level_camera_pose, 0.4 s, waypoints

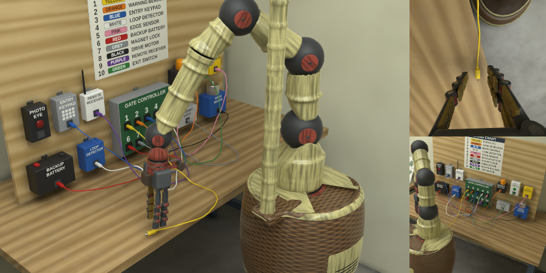R -158 913 1319, -8 100 -6, 56 0 -83, 44. Base. Camera 1733, 0 43 90, 100 0 0
R461728580492600494556500417044 B500500500

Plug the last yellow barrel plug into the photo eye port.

R461738580491599494556500417024
